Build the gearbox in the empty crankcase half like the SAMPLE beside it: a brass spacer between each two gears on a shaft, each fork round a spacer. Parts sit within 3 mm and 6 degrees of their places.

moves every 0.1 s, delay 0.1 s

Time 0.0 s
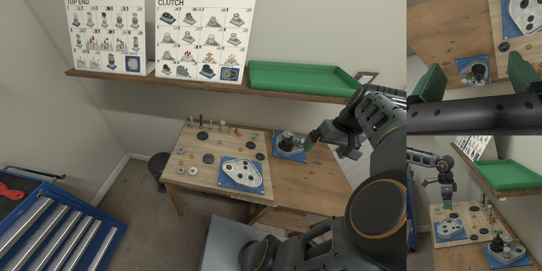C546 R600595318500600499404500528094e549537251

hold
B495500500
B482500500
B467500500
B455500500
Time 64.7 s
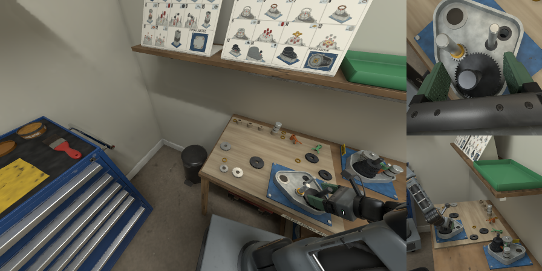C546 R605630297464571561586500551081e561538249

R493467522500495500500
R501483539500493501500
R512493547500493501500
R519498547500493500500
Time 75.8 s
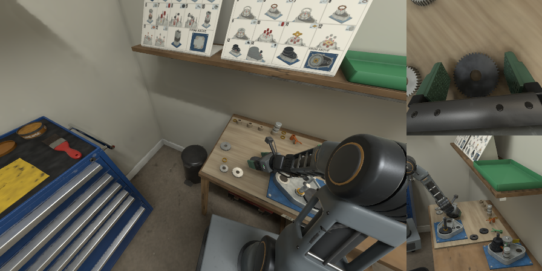C546 R564645344465571561587500550083e557541268

R500500500500500500460
hold
R500500500500500500460
R500500500500500500460
R500500500500500500490
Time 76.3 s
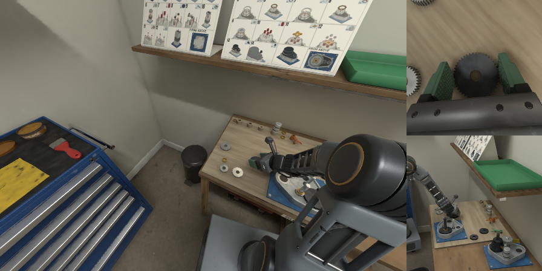C546 R564645344465571561587500550067e557541268

R500500500500500500490
R501493499500500500490
R503482496
R511473488
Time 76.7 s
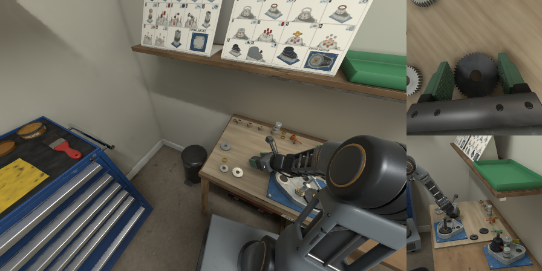C546 R564643343465571561587500550067e557541267

R521469477
R527469469
R529470467
R529471469
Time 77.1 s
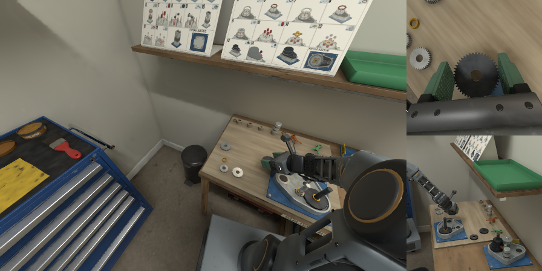C546 R573630333465571561587500550067e552538254

R529469469500499500500
R528470469
R528470468
R530472467
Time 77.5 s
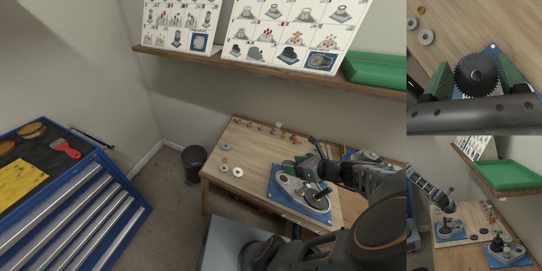C546 R586617319464571561586500550067e546536245

R532478465
R531487467
R529497469
R523504475
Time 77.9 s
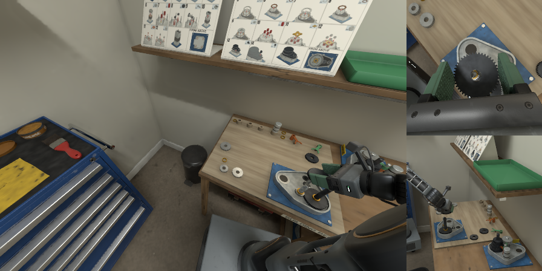C546 R599609304464571561586500550067e545536244

R517505483
R509504491
R504502496
hold
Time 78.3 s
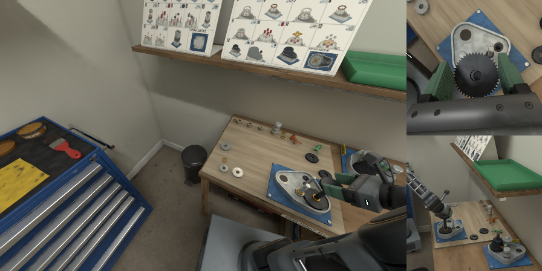C546 R605611297464571561586500551067e550537246

hold
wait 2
R501501500
R501503500
R501506500
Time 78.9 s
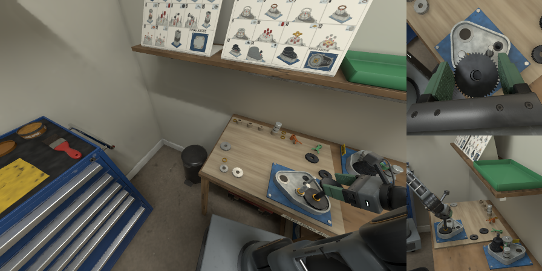C546 R605612297464571561586500551067e550537246

R500510500
R500518500
R500526500
R500532500
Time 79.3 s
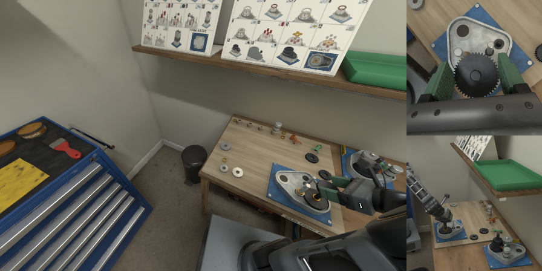C546 R605618297464570561586500551067e553537247

R500534499
R500528499
R500518499
R500508500
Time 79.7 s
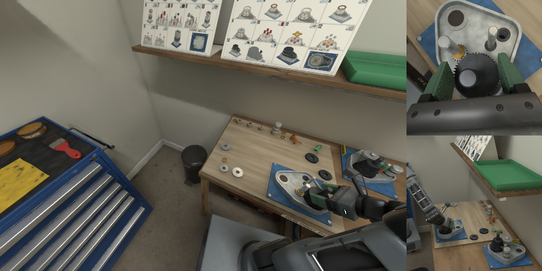C546 R605632297464570561586500551067e562539249

R500502500
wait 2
R500499500500500500510
R500499500500500500508
hold
R500496500
R500485501
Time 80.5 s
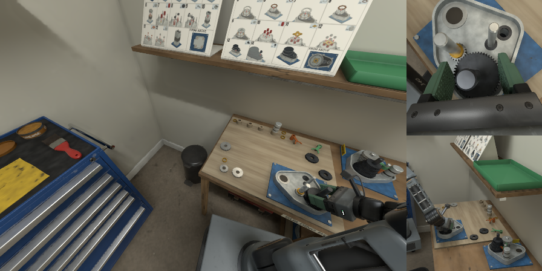C546 R605633297464571561586500551067e563539250

R498474503
R493467514499499500500
R487466526499498499500
R482477537499497499500
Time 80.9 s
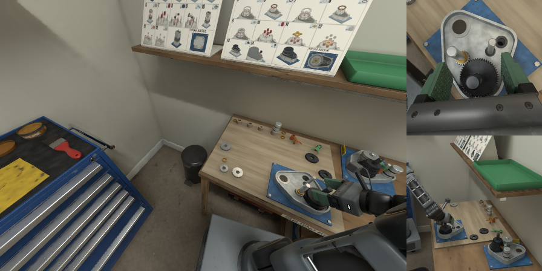C546 R604623300464571560586500551075e556537248

R478490544499497500500
R478499549499497500500
R477502549499497499500
R477503549499497499500
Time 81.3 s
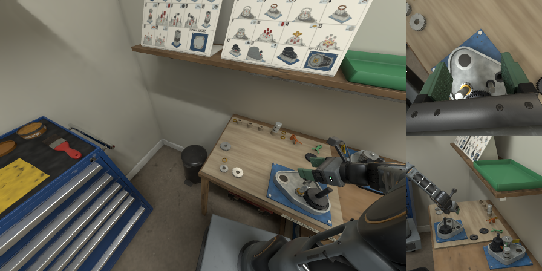C546 R595617318462573557584500555075e553537250

R477503547499497499500
R477503549499497499500
R477503549499498499500
R477504549499498499500
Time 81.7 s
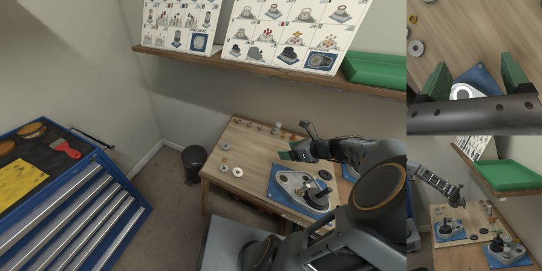C546 R585618340461575553581500559075e556538257

R478505548499497499500
R478506549499497499500
R478508548499497499500
R478511548499497499500
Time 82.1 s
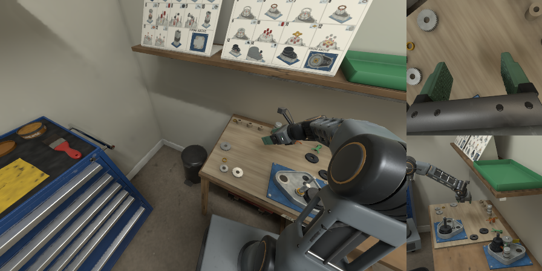C546 R575620361460577550578500562075e558542270

R478513548499497499500
R478515548499497499500
R479516546499497499500
R479517547499497499500
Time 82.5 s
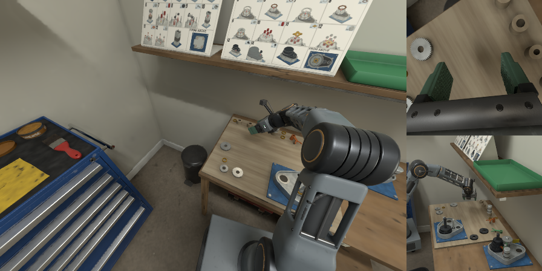C546 R565625383459579546575500566075e559551286

R478517548499497499500
R478517547499497499500
R479516545500497498500
R481515542500498499500
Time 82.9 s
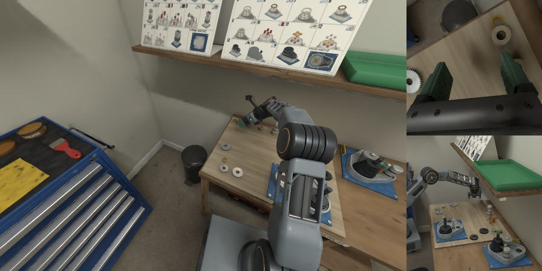C546 R556632404458581542571501570075e558565304

R483514538499498499500
R489511527
R493508518500499500500
R497503509
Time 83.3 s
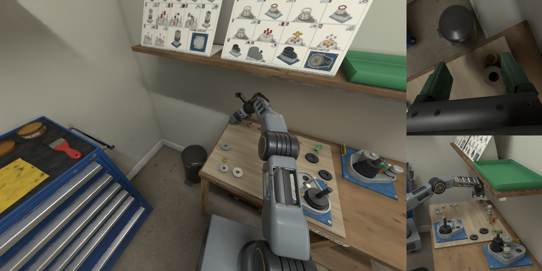C546 R548637419458582539569501572075e555586316

hold
hold
hold
B501500500
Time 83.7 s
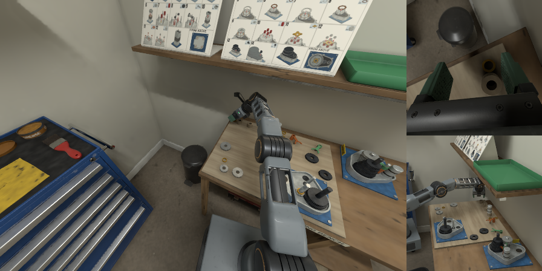C546 R547638422458582539569501573075e555592318

B507500500
B516500500
B518500500
hold
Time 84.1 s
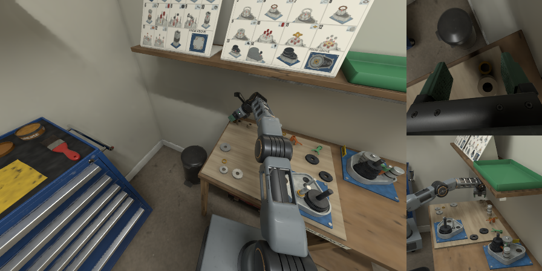C546 R548638422458582539569500573075e555591319

hold
hold
hold
R500501500
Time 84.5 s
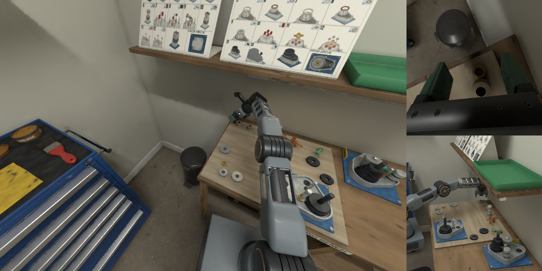C546 R548638422458582539569500573075e555591318

hold
hold
R500510501500500500467
R500520501
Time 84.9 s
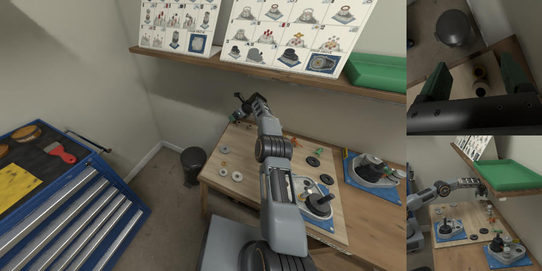C546 R548638422458582539569500573075e555591318

R500521501
R501515501
R501509500
hold
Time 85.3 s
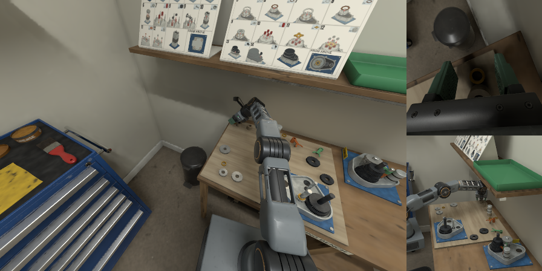C546 R548646422458582539569501573053e555594319

R500499500
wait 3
R500500500
hold
R499500500
hold
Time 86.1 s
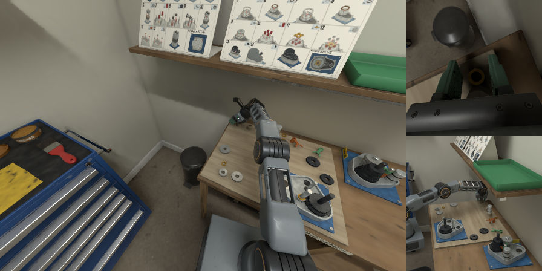C546 R548647422458582539569500573042e555595319

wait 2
R500500500500500500460
R500500500500500500460
R500500500500500500460
hold
R500500500500500500462
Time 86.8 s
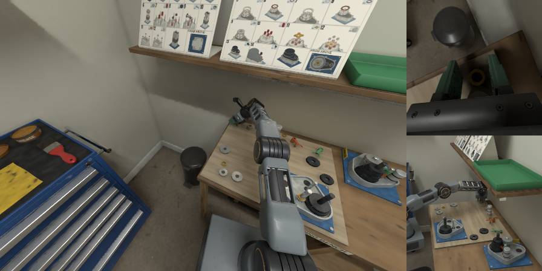C546 R547647422458582539569500573038e555595319

hold
hold
hold
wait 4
R500485501
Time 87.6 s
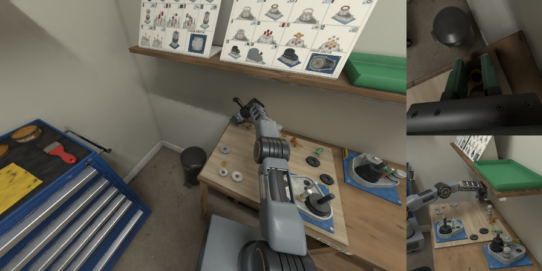C546 R547647422458582539569500573023e555595319

R500472499
R505472488
R510479477500501500500
R515480468500502500500
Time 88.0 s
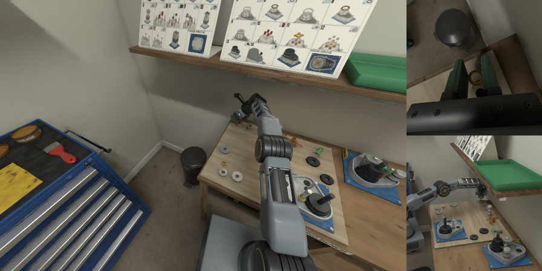C546 R548638420458582539569500573023e556588317

R518484459500503500500
R520488453499503499500
R521488451499503499500
R521488451499503500500
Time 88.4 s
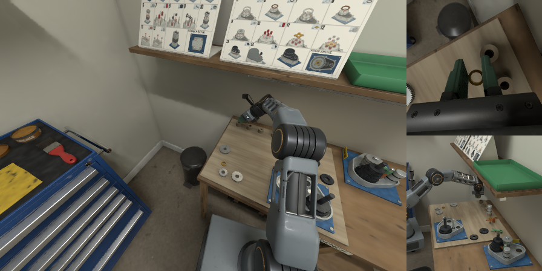C546 R556631403460582542572500569023e557564303

R522489451499503500500
R521489452499502500500
R521490451499502500500
R522491450499503500500
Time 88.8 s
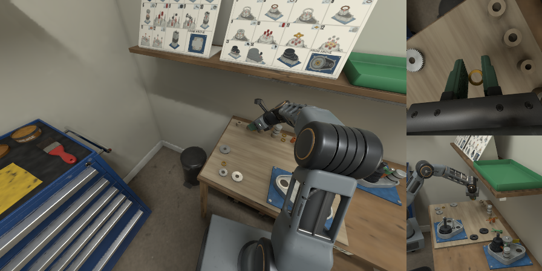C546 R565625382462582543575499566023e558550286

R522492451499503500500
R522493452499503500500
R522493451499503500500
R522493452499502500500
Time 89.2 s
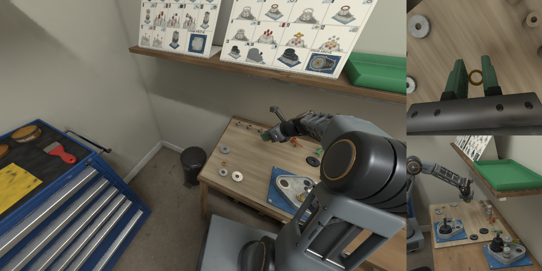C546 R574621359464582545578500562023e557542269

R522492451500502500500
R522492451500503500500
R522493451499503500500
R522493451499503500500
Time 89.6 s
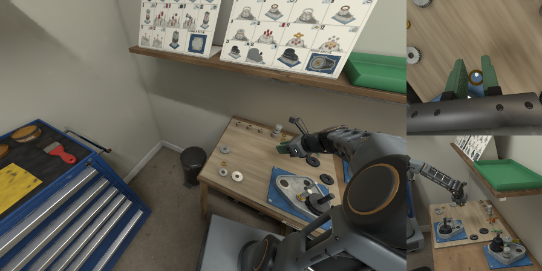C546 R584617337466581547581499559023e553538255

R522493451499503500500
R522492451499503500500
R523492451499503500500
R522493452499502500500
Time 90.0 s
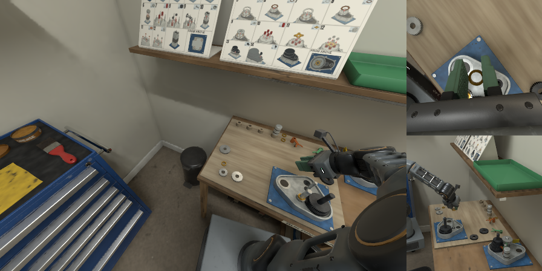C546 R593614315469581549584499555023e546536245

R520495456499502500500
R517497464499502500500
R513501475
R508503485499501500500
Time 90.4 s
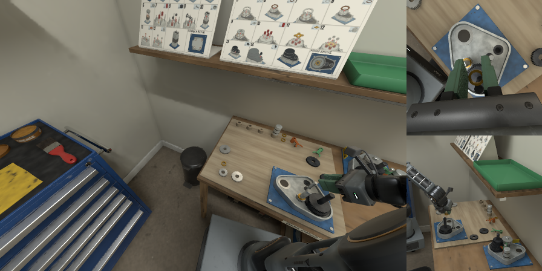C546 R601611296471581550586499551023e542536243

R504502494
hold
hold
hold
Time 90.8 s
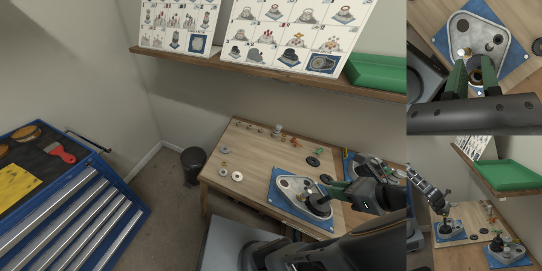C546 R603612292471582550586500551023e543536244

hold
R501502500
R502504500
R502506500
R501510500
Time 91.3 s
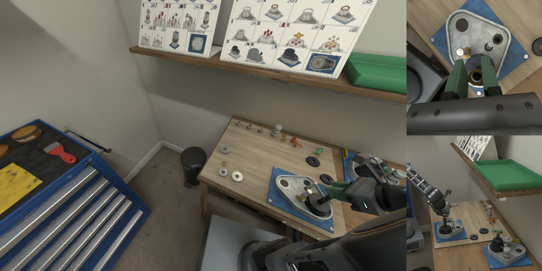C546 R603613292471582550586500551023e544536244

R500517500
R500524500500500501500
R500529500501500501500
R500530500
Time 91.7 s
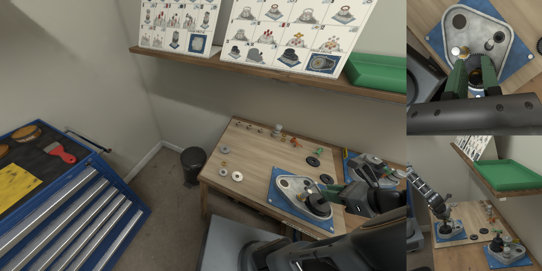C546 R603620292470582550586500551023e548537245

R500523499501500500500
R499516499
R500508500
hold
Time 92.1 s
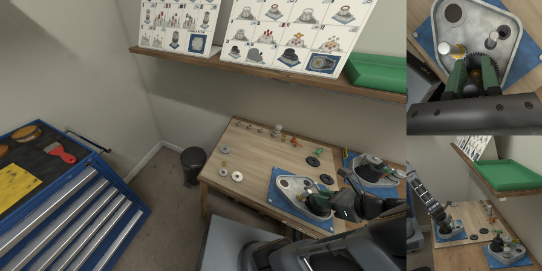C546 R603631292470580551586500551023e554537247

R500500500
hold
R500500500500500500513
R500499500
hold
R500498500
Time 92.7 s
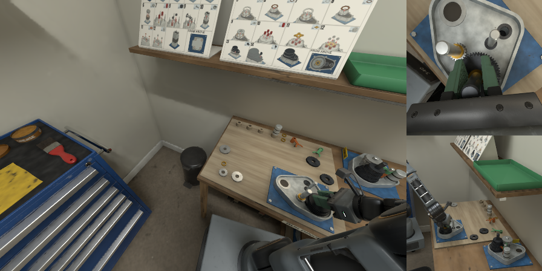C546 R603631292470581551586500551025e555537247

R500496500
R500487500
R500475500
R500462501
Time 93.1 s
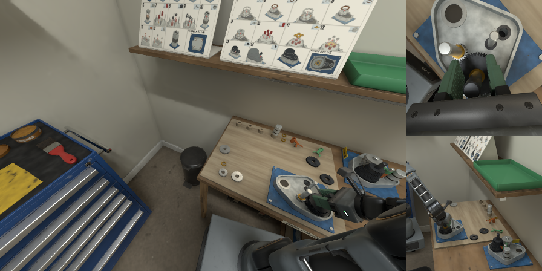C546 R603628292470581551586500551036e553537247

R501457507500501500500
R505471524497504499500
R510490542495507498500
R512504550494509497500
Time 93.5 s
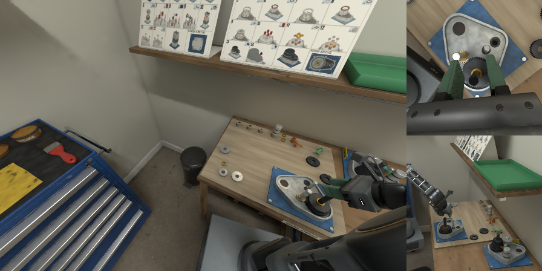C546 R604613297472582550588500548036e546536245

R512510550494509497500
R512512551494509497500
R513513550494509498500
R513514549494509498500
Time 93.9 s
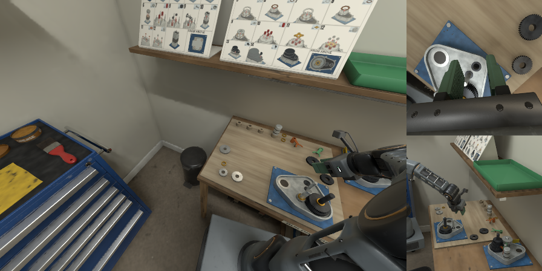C546 R610616319482588544593501537036e555538252

R513514549494509497500
R512514550494509497500
R512515549494509498500
R513515549494509499500
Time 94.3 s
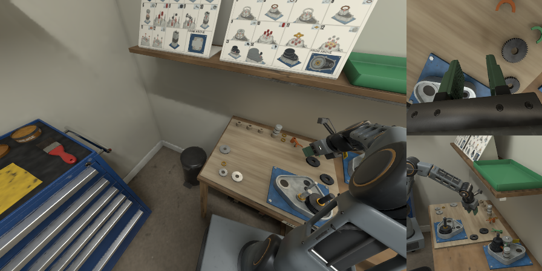C546 R615622340491592537597500524036e565542266

R513515549494509499500
R513515549493509499500
R513515549493509499500
R512514545494508499500
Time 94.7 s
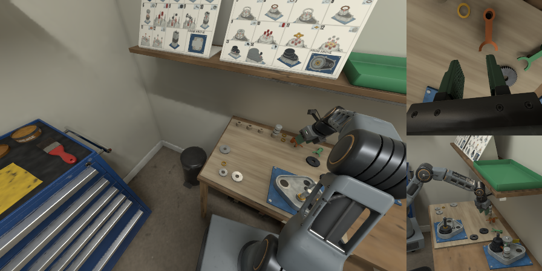C546 R621628362496596528599501511036e574554283

R510512538495507499500
R507509528496505499500
R505507518498503500500
R502503508500502500500
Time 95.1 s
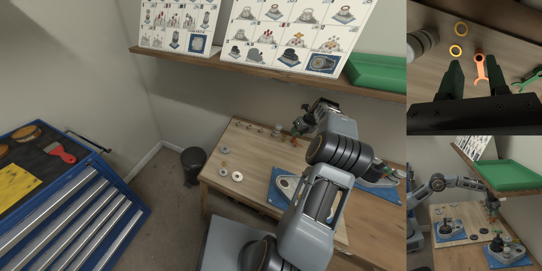C546 R626633378500598519600500500036e579570298

hold
R500500500
hold
R501502500
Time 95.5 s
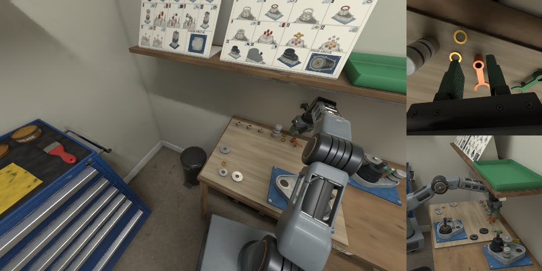C546 R626634380500598519600500498036e580573300

R502511500
R503521500
R502522500
R501517500
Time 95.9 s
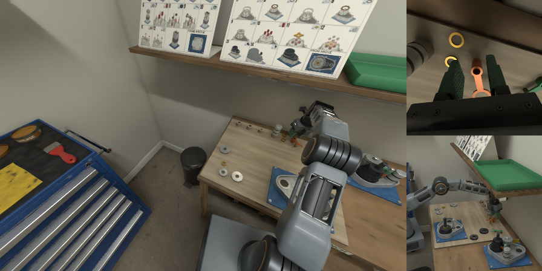C546 R627640380500598519600500498036e581574301

R500509500
hold
hold
hold
hold
R500500500500500500464
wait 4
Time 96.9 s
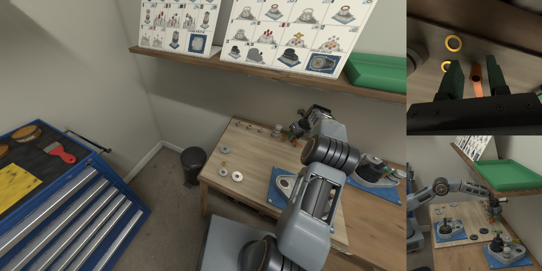C546 R627643380500598519600500498036e581576301

hold
hold
hold
hold
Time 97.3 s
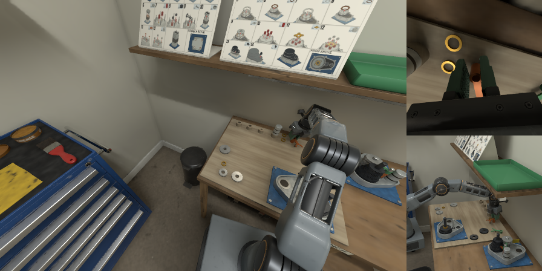C546 R627643380500598519600500498019e581576301

hold
R499494498
R499483496
R496475486
R491474469499500500500
